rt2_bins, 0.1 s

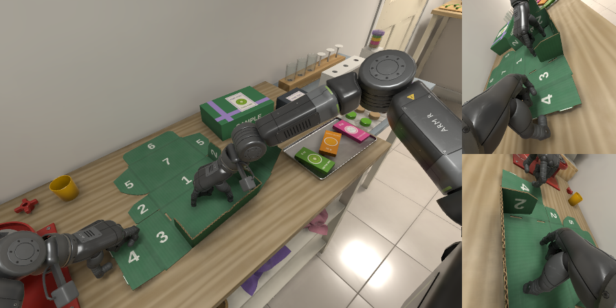R 522 -10 15, 1 0 -100, 53 85 1, 61, tips 15 -6 123, 15 97 126, 6 44 74, -10 40 66, -22 39 60. L 525 244 31, 2 -4 -100, -26 96 -4, 29, tips 16 -17 107, 16 -77 108, 6 -44 74, -10 -40 66, -22 -39 60. Base. Camera 167 179 585, 57 -43 -70, -63 -77 -4

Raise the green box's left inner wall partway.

0 128 128 128 128 128 128 131 128 128 128 128 128 128 128 128 128 128 128 128 128 128 128 128 128 127 127 127 128 178 128 128 128 128 128 128 128 128 128 128 128 128 128 128 128 128 128 128
